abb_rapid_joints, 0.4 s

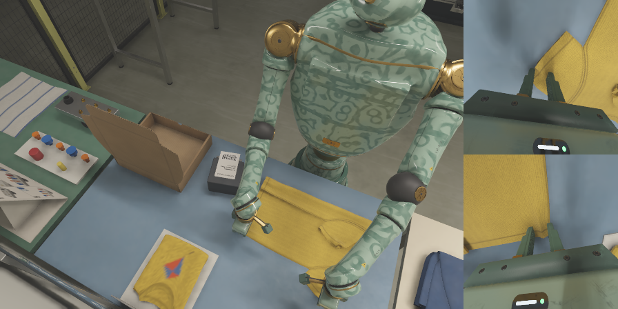R joints 31 0 -14 74 143 125 60, 490 -166 14, 0 1 -100, 100 -1 0, 26. L joints 63 0 -53 24 71 -89 -44, 583 144 14, 0 0 -100, -100 1 0, 25. Torso joints 406. Base. Camera 854 -15 1060, -49 -26 -83, -43 90 -3
T_ROB_R: MoveAbsJ [30.6,-0.2,-14.0,74.4,142.8,124.9,60.5], vmax, fine, tool0;
T_ROB_R: g_MoveTo 26.3;
T_ROB_L: MoveAbsJ [62.7,-0.3,-53.0,24.0,71.1,-89.1,-44.5], vmax, fine, tool0;
T_ROB_L: g_MoveTo 24.7;
Set_torso [406.2];
Set_base [0.0,0.0,0.0];

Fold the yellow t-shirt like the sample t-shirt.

T_ROB_R: MoveAbsJ [30.5,-0.4,-13.8,74.0,142.9,124.4,60.5], vmax, fine, tool0;
T_ROB_R: g_MoveTo 8.4;
T_ROB_L: MoveAbsJ [63.0,-1.1,-53.3,22.2,70.6,-88.1,-45.3], vmax, fine, tool0;
T_ROB_L: g_MoveTo 9.3;
